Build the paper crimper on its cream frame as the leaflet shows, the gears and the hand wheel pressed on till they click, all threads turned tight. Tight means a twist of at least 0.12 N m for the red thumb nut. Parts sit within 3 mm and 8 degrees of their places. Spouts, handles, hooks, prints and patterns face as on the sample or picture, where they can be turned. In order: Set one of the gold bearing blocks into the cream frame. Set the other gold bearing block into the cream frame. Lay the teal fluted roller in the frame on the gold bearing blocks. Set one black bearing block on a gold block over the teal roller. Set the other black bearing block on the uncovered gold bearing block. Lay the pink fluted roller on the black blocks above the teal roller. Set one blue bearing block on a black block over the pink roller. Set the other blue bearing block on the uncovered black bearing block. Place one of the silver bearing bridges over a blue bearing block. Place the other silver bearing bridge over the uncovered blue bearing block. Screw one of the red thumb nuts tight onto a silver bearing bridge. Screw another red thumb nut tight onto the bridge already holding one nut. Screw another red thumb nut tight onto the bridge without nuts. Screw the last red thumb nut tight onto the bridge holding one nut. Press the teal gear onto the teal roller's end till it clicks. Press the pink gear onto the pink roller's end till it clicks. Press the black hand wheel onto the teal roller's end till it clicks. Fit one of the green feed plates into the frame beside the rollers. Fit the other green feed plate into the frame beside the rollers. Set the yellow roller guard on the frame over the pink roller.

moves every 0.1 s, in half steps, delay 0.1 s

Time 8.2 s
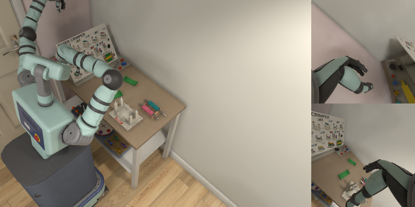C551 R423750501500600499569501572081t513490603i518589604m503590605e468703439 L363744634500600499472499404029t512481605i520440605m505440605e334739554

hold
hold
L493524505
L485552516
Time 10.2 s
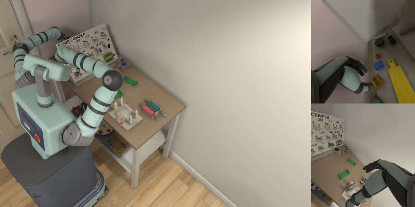C551 R423750499500600500569501572081t513490603i518589604m503590605e469703439 L357824639500600500476500403029t512481605i520440605m505440605e316768552

L501524496
hold
hold
hold
hold
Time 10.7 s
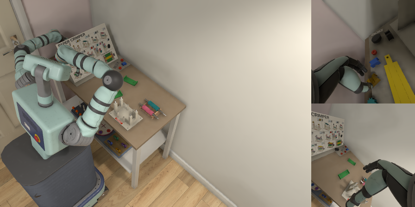C551 R423750499500600500569501572081t513490603i518589604m503590605e469703439 L357829639500600500476500403029t512481605i520440605m505440605e316771552

hold
L500494500
hold
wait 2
L500508498
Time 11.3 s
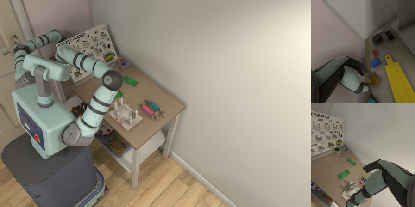C551 R423750499500600500569501572081t513490603i518589604m503590605e469703439 L357829639500600500476500403029t512481605i520440605m505440605e317771552

L498520500502500500500
L498526500
L500524498
L501520496
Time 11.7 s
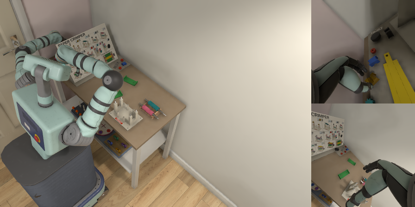C551 R423750499500600500569501572081t513490603i518589604m503590605e469703439 L357834640500600500476500403029t512481605i520440605m505440605e318774553

L499518496
L499508496
hold
hold
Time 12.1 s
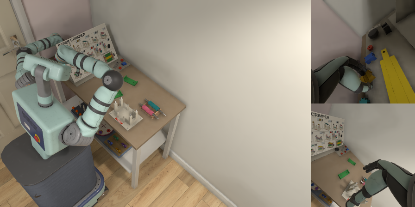C551 R423750499500600500569501572081t513490603i518589604m503590605e469703439 L357838640500600500476500403029t512481605i520440605m505440605e319776553

Lt501496500i500502500m500503500
Lt501494500i500504500m500505500
Lt500494500m500505500
Lt500495500i500504500m500505500
Lt500495500i500504500m500505500
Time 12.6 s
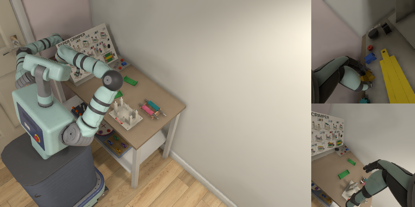C551 R423750499500600500569501572081t513490603i518589604m503590605e469703439 L357838640500600500476500403020t513476605i520444605m505445605e319776553

Lt500499500m500503500
Lt500499499i499500500m500501499
Lt500493498i499501499m500503498
Lt501487497i499503499m500505498
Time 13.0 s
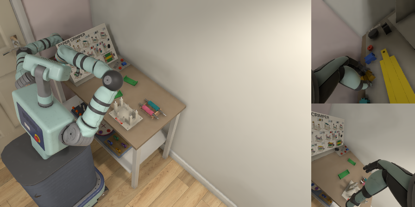C551 R423750499500600500569501572081t513490603i518589604m503590605e469703439 L357837640500600501476500403018t513476605i520446605m505446606e319776553

Lt501484495i499506498m500507497
Lt501486496
Lm499508497
hold
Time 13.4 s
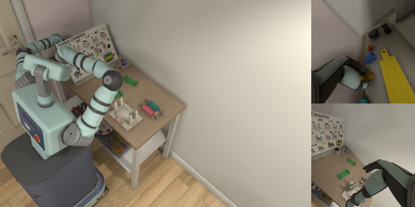C551 R423750499500600500569501572081t513490603i518589604m503590605e469703439 L357838640500600500476500403015t513473604i520446605m506446605e319776553

hold
L501464496500502500500
L503432496500506500500
L503410496500512500500
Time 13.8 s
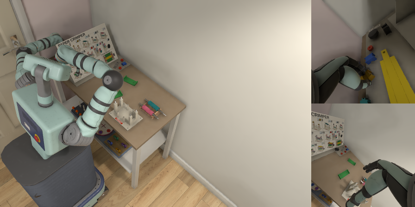C551 R423750500500600499569501572081t513490603i518589604m503590605e469703439 L357835640500600500475500403015t513474604i519446605m505447605e318774553

L503396494500518500500
L507390493500522500500
L510394491498526500500
L514396490498528500500
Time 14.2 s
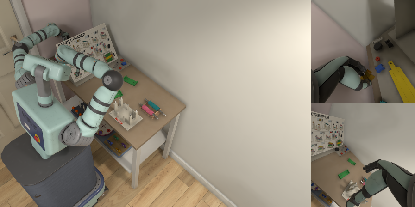C551 R423750499500600500569500572081t513490603i518589604m503590605e469703439 L358811639500600500460500408015t513474604i519446605m505447605e316764552

L518398489500528500500
L523400486500528500500
L527404482498528502500e536474512
L534410477498530502500e540470513
